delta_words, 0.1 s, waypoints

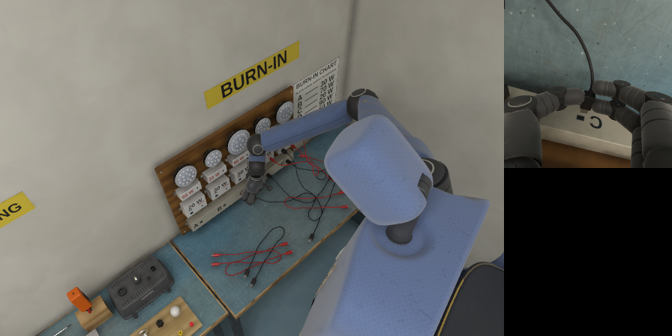R -101 1361 1081, -11 98 17, -59 7 -80, 9, tips 0 -16 159, 15 15 158, -15 16 161. Base. Camera 1424, -6 73 68, 100 8 0

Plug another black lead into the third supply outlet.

R left 5 down 1 away 5 close 9t500510494i500495498m500488495 B500500500
